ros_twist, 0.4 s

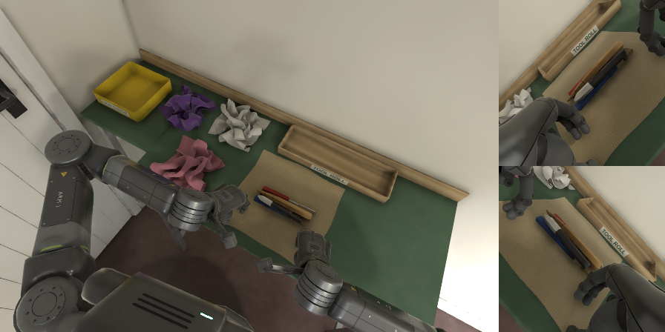R 414 -102 26, 3 0 -100, 97 25 3, 34, tips 15 22 124, 24 71 126, 6 71 125, -10 40 66, -21 39 59. L 423 101 26, 3 -1 -100, -96 26 -3, 34, tips 15 -22 125, 24 -71 125, 6 -71 126, -10 -41 66, -22 -39 60. Base. Camera 164 -59 775, 47 23 -85, 49 -87 4

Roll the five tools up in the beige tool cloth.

right_twist: {linear: {x: 0.001, y: 0.002, z: -0.024}, angular: {x: 0.00, y: 0.00, z: 0.00}}
right_gripper: {position: 0.034}
right_thumb: {thumb_x: 0.000, thumb_y: 0.000, thumb_z: 0.000}
right_index: {index_x: 0.000, index_y: 0.000, index_z: 0.000}
right_middle: {middle_x: 0.000, middle_y: 0.000, middle_z: 0.000}
right_ring: {ring_x: 0.000, ring_y: 0.000, ring_z: 0.000}
right_little: {little_x: 0.000, little_y: 0.000, little_z: 0.000}
left_twist: {linear: {x: 0.002, y: 0.000, z: -0.023}, angular: {x: 0.00, y: 0.00, z: 0.00}}
left_gripper: {position: 0.034}
left_thumb: {thumb_x: 0.000, thumb_y: 0.000, thumb_z: 0.000}
left_index: {index_x: 0.000, index_y: 0.000, index_z: 0.000}
left_middle: {middle_x: 0.000, middle_y: 0.000, middle_z: 0.000}
left_ring: {ring_x: 0.000, ring_y: 0.000, ring_z: 0.000}
left_little: {little_x: 0.000, little_y: 0.000, little_z: 0.000}
cmd_vel: {linear: {x: 0.000, y: 0.000}, angular: {z: 0.000}}
